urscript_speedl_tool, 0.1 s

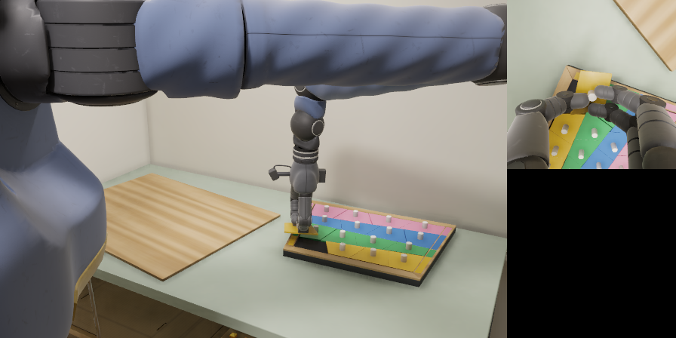R 117 544 1119, -2 100 5, 2 -5 100, 2, tips 0 -15 158, 15 13 161, -15 5 158. Base. Camera 600, 0 33 94, 100 0 0

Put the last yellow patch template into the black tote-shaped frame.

speedl(in_tool([-0.080, -0.060, 0.011, 0.01, -0.02, 0.53]), a=5)
rq_move(255)
set_thumb([0.000, 0.000, 0.000])
set_index([0.000, 0.000, 0.000])
set_middle([0.000, 0.000, 0.000])
set_base([0.000, 0.000, 0.00])
